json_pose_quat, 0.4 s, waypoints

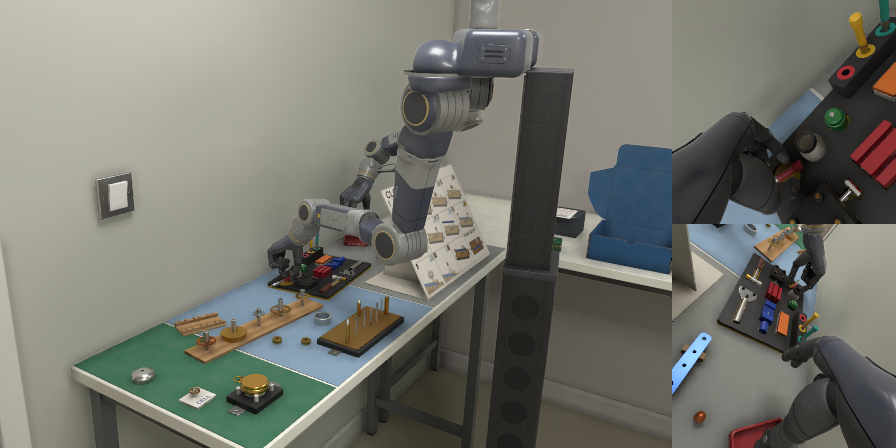R 425 -383 88, 0 0 -100, 33 94 0, 95, tips 15 -8 124, 24 102 125, 6 102 125, -10 40 66, -21 39 59. L 505 -41 25, 0 0 -100, -93 37 0, 8, tips 15 -31 124, 15 -64 125, 7 -43 71, -9 -40 64, -21 -40 57. Base. Camera -159 1393 666, 33 -90 -30, -94 -35 2
{"right": {"position": [0.425, -0.383, 0.088], "rotation": [0.002, 0.167, 0.986, 0.001], "gripper": 0.095, "thumb": [0.015, -0.008, 0.124], "index": [0.024, 0.102, 0.125], "middle": [0.006, 0.102, 0.125], "ring": [-0.010, 0.040, 0.066], "little": [-0.021, 0.039, 0.059]}, "left": {"position": [0.505, -0.041, 0.025], "rotation": [0.000, 0.562, -0.827, 0.000], "gripper": 0.008, "thumb": [0.015, -0.031, 0.124], "index": [0.015, -0.064, 0.125], "middle": [0.007, -0.043, 0.071], "ring": [-0.009, -0.040, 0.064], "little": [-0.021, -0.040, 0.057]}, "base": [0.000, 0.000, 0.000]}

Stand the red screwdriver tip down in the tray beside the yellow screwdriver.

{"left": {"position": [0.509, -0.035, 0.024], "rotation": [-0.136, 0.552, -0.818, -0.092], "gripper": 0.011, "thumb": [0.015, -0.029, 0.125], "index": [0.015, -0.065, 0.126], "middle": [0.007, -0.043, 0.074], "ring": [-0.010, -0.040, 0.066], "little": [-0.021, -0.040, 0.059]}}
